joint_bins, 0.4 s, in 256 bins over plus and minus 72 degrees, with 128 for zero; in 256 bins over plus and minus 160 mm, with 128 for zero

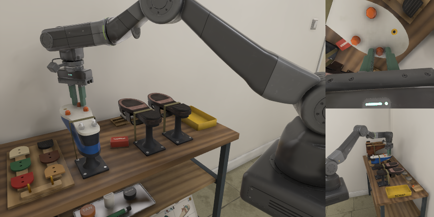R joints -26 68 30 0 82 88, 747 258 172, 0 0 -100, 88 47 0, 24. Torso joints 466. Base. Camera 7 589 452, 64 -67 -37, -72 -69 1

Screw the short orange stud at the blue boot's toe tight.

128 128 128 128 128 43 55 128 128 128 128
